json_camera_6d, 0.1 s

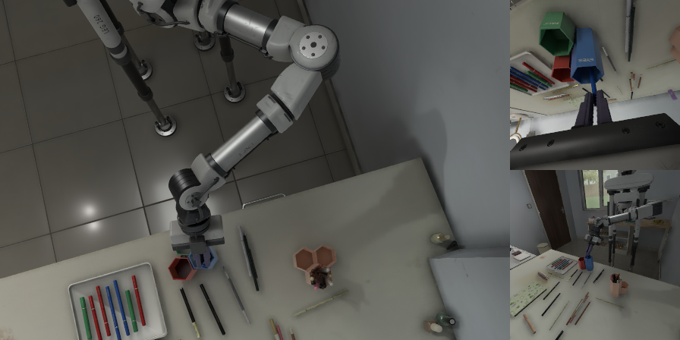R -118 206 1083, 6 75 65, 99 -13 6, 8. Camera 1258, -1 -19 -98
{"arm": {"position": [-0.118, 0.206, 1.083], "rotation": [-0.130, -0.645, 0.753, 0.990, -0.126, 0.062], "gripper": 0.008}}

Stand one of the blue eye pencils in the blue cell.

{"arm": {"position": [-0.118, 0.210, 1.099], "rotation": [-0.130, -0.645, 0.753, 0.990, -0.127, 0.062], "gripper": 0.000}}
